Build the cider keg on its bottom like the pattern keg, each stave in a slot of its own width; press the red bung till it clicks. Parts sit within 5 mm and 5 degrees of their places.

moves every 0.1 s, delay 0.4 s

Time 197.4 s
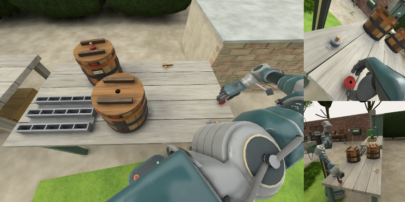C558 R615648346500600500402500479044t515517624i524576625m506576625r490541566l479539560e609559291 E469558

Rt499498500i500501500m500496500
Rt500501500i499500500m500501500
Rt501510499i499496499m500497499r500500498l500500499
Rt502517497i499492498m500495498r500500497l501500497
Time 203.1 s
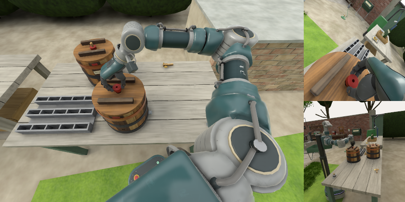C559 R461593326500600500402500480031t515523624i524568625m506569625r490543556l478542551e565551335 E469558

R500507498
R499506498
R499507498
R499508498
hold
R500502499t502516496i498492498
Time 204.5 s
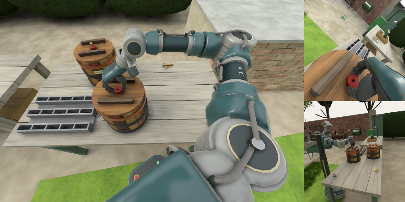C558 R460597326499600500402499479030t516523624i523568625m507568625r490543556l478542551e565554334 E469558

R500490499t500495500i500506500m500505500r500499501l500499501
R500488499t500496500m500505500r500497503
R501490500500500499500t500498500r500498506l500498505
R501494499r500499504l500499504
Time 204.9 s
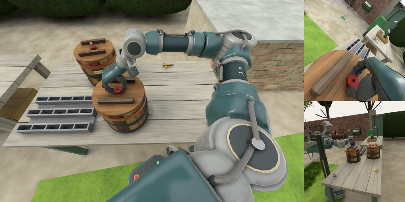C559 R460597326499600500402499479034t515521624i524570625m507570625r490543556l478542551e566553334 E469558

Rr500500503l501498504
Rr500500502l501499504
Rr500500502l501500504
Rt500503500i500498500m500498500r500500504
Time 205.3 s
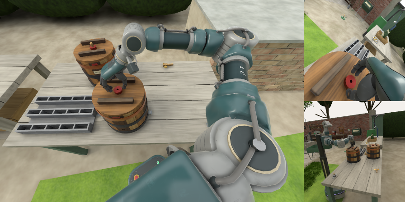C558 R461594326499600500402500480044t515517624i524576625m507576625r490540559l478540553e566552334 E469558

Rt500509500i500492500m500492500
Rt500512500i500488500m500489500
Rt500511500i500488500m500489500
Rt500510500i500489500m500489500
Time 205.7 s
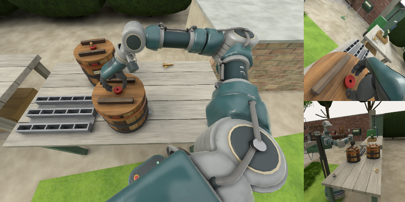C559 R461593326500600500402500479044t515517624i524576625m507576625r490540563l479539558e565552334 E469558

Rt500508500i500495500m500495500
Rt500503500i500496500m500495500
Ri500499500m499500500
Rt500504499i500496499m500497499r500500499l500500499
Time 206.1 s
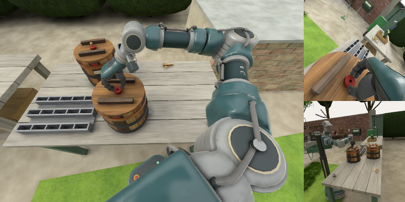C559 R461593326500600500402500479023t515528624i524565625m507566625r490540566l479539560e565552334 E469558

Rt500501500i500499500m500499500r500501500l500499500
Rt500505498i499497499m500497499l500500499
R500503499t501512496i499494498m499494498r500501498l500500498
R500505499t500502500i500499500m500499500r500499500l501500500
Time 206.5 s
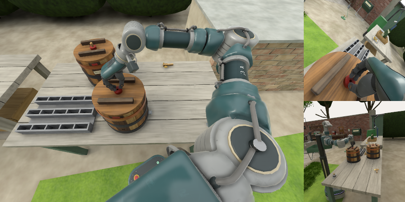C559 R461593326500600500402500479010t515534624i524559625m506559625r490540566l479539560e565552334 E469558

R499507499t500506498i500497499m500497499r500500498l501500499
R499507498t499493503i501504502m501504502r500500502l500500502e501499500
R500510498t499493502i501506502r500500501l500500501
R500513499t499492503i501507503
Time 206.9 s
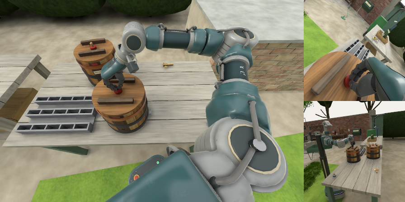C558 R461594326500600500402500479000t516542622i523554624m506554624r490541565l478539558e566552334 E469558

R500516499t499491502i501508502m500504501
R500518499t499490503i501509503m500504502
Rt499489504i502510503
Rt499488504i502511503m500504502
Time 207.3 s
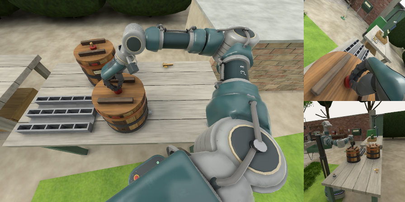C558 R460594327499600500402499480000t516541623i523553624m506555624r490540566l479539559e565552335 E469558

Rt499486504i502512503
Rt499485504m500504502
R500518499t499481504i502514503m500507502
R501514499t500473503i501520502m500513502
R501509499t500465501i501526501m500520501
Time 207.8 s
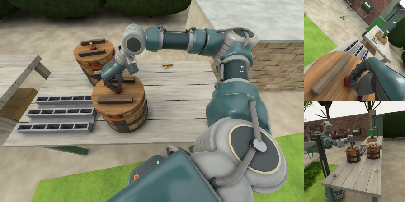C558 R460594327498600501402499480000t515542623i523554624m506557625r490540566l479539559e565552336 E469558

R501503500t500463500i501527500m500520500
R503496499t500466500i500507499
R505481499500499500500t500489500i500492500m500498500
R510468496501497500500t500512500i500488500m500493500
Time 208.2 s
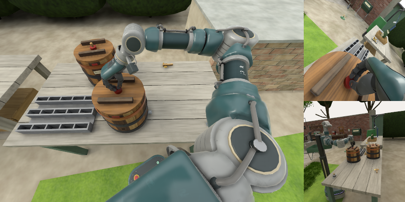C558 R460594327499600501402499480005t515540623i523559625m506560625r490540566l479539559e565552335 E469558

R527471494501492500500t500518501m500492500
R547480492500486500500t500514500
R560490492499482500500t500507500
R563497492499481500500
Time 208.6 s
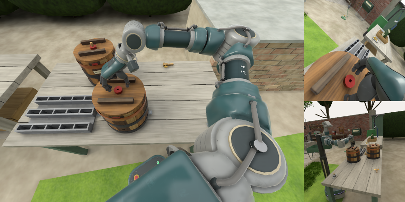C559 R462591326500600500402500479060t515504624i524579625m506579625r490540566l479539559e566551334 E469558

R561503492500481499500
R560508491500482499500
R559515492500483499500
R559520493500484499500
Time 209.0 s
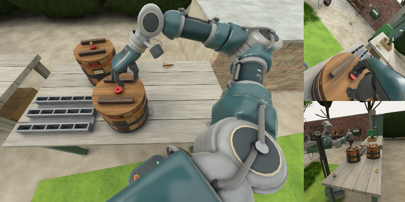C558 R479582325500600501407500462035t515521625i524571625m506571625r490540566l479539559e579550327 E469558

R558525492499484499500
R557528492499485499500
R555530491500487499500
R554531490500489499500e521496461
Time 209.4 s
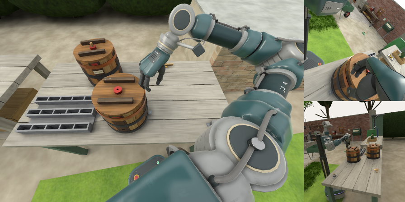C558 R500585322499600501418500443034t515522625i524571625m506571625r490540566l479539559e596551313 E469558

R554531489500489499500e517498463
R553531489500489499500
R552532488500490499500
R552532488500490499500
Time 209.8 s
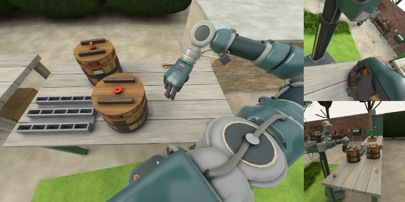C558 R527597320499600500434500425034t515522625i524571625m506571625r490540566l479539559e608550296 E469558

R552532488500490499500
R552532488500491499500
R552532488500491499500
R551532489500491499500
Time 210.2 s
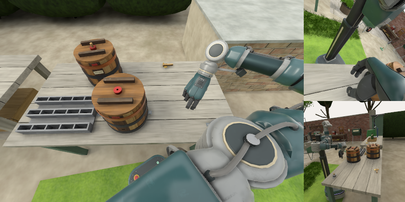C558 R549610316499600500446500416034t515522625i524571625m506571625r490540566l479539559e614548281 E469558

R549531489500491500500e501498492
R544530490500491500500e501501495
R530529493501494499500
R514526497501497499500
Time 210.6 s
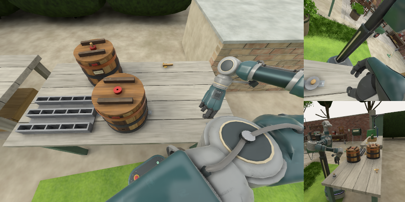C558 R571624311500600500457500410034t515522625i524571625m506571625r490540566l479539559e616545272 E469558

R503516499
R499506500
hold
hold
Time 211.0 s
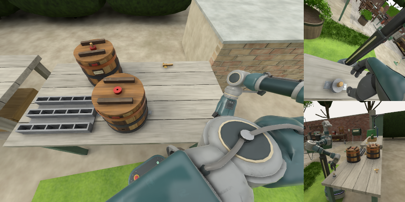C558 R589637307499600500468500405034t515522625i524571625m506571625r490540566l479539559e616545269 E469558

hold
hold
hold
R498499501
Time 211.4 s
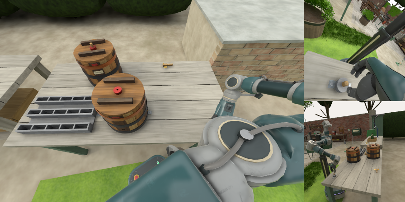C558 R590642307500600501469501405034t515522625i524571625m506571625r490540566l479539559e616545271 E469558

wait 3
R503504501t500503500i499497500m500497500
R507509503499500500500t500505500i499495500m500495500
R507514503t500505500m500495500
R504516502t500505500i500495500m500495500
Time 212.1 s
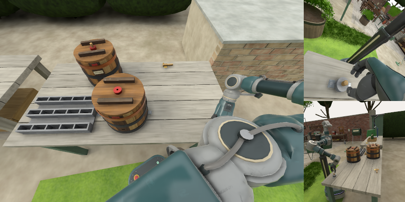C558 R590641308500600501469501405034t515522625i524571625m506571625r490540566l479539559e616545271 E469558

R501513500t500505500i500495500m500495500
R499509499t500505500i500495500m500495500
R499504499t500505500i500495500m500495500
Rt500505500i500495500m500495500
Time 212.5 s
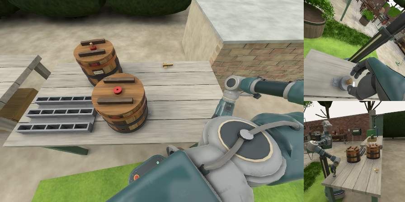C558 R592645309500600500468500405025t515526625i523567625m506566625r490540566l479539559e616546274 E469558

Rt500505500i500495500m500495500
Ri500495500m500495500
Rt500505498i500498499m500498498
Rt501513495i499495497m500495496r500500498l500500498
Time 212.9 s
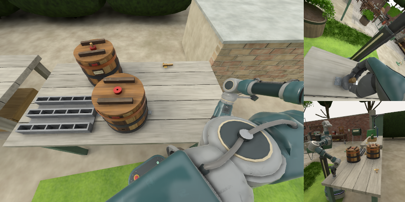C558 R593649309500600500468500405012t515533625i523560625m506560626r490540566l479539559e615547277 E469558

Rt502521492i498492496m500491495r500500497l501500497
Rt502521491i498490496m500490495
Rt502520492m499489495r500500497l501501497
R500497500t502519493r500500497
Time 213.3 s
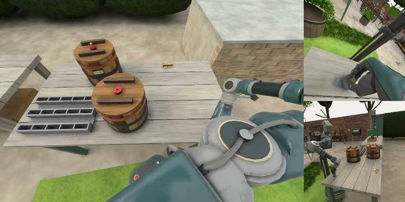C558 R593649309500600500468500405009t515534625i524558626m506557626r490540566l479539559e615547277 E469558

R500486500l500500498
R496474500r500500497l500500498
R483464502500502500500e503498485
R467459505500506500500r500501497l500501498
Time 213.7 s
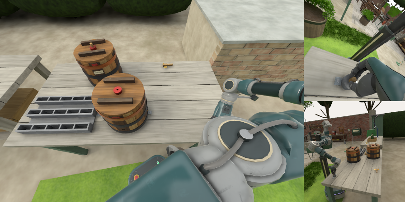C558 R593649309500600500468500405006t516537624i524558625m507558625r490540563l479539556e615547277 E469558

R454459508500508500500
R447462509500509500500
R444463510500510500500t501518493r499501498l500501499
R444463511500510500500
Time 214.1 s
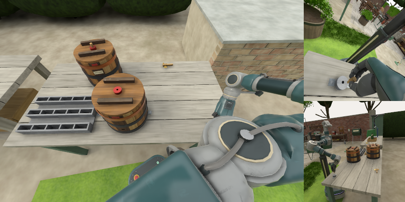C558 R590640309500600500468500405005t516537624i524558625m505557625r490540559l479540554e616545272 E469558

R445463510500510501500
R445464510500510501500
R445463510500511501500i497489496r500502499l500501499
R445463510500511501500
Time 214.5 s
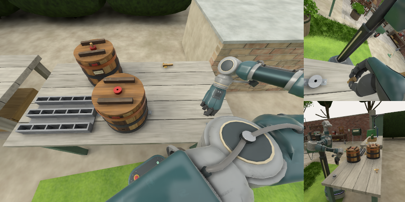C558 R570623313500600500456500410005t516537624i524558625m505557625r490541557l479541552e616546273 E469558

R445464509500511500500
R444464508500511500500
R443465507500512501500
R443466506500513501500
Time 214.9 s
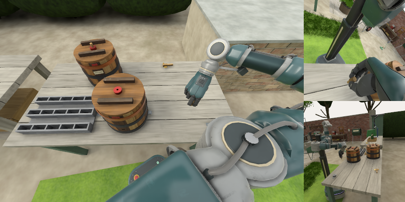C558 R545606318500600500442500419005t516537624i524558625m505557625r490543556l478542551e614548283 E469558

R443468505500514501500
R441470505500515500500
R439475505500516500500
R437481505501517501500
